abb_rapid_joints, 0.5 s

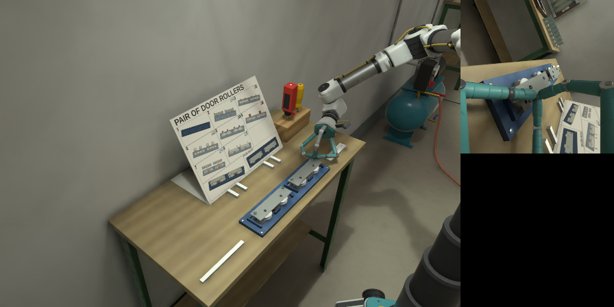R joints 22 72 -57 86 164 -58 -62, 416 -265 52, 24 93 -27, 85 -7 52, 4, tips 0 -8 167, 7 4 168, -7 5 168. Torso joints 482. Base. Camera 490 732 801, 18 -78 -60, -98 -21 -1
MoveAbsJ [22.1,72.2,-56.8,86.2,163.7,-58.2,-62.3], vmax, fine, tool0;
g_MoveTo 3.8;
Set_thumb [0.0,-7.8,167.1];
Set_index [7.1,4.2,167.6];
Set_middle [-7.4,4.7,167.8];
Set_torso [482.0];
Set_base [0.0,0.0,0.0];

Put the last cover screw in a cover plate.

MoveAbsJ [18.6,71.1,-52.4,85.9,161.5,-58.5,-61.2], vmax, fine, tool0;
g_MoveTo 0.0;
Set_thumb [0.0,-6.1,166.3];
Set_index [3.2,2.0,164.7];
Set_middle [-5.2,4.4,167.3];
